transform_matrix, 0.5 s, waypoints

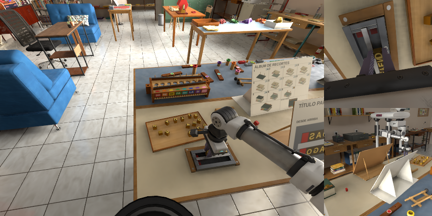R 529 -259 43, 1 0 -100, 100 1 1, 20. Base. Head -8 43. Camera 252 -12 601, 72 -10 -69, -14 -99 0
matrix: -0.013 1.000 0.007 0.529 1.000 0.013 -0.002 -0.259 -0.002 0.007 -1.000 0.043; gripper: 0.020
base: 0.000 0.000 0.000
head: -0.141 0.755

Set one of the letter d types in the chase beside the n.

matrix: -0.018 1.000 0.007 0.530 1.000 0.018 -0.005 -0.260 -0.005 0.007 -1.000 0.039; gripper: 0.035
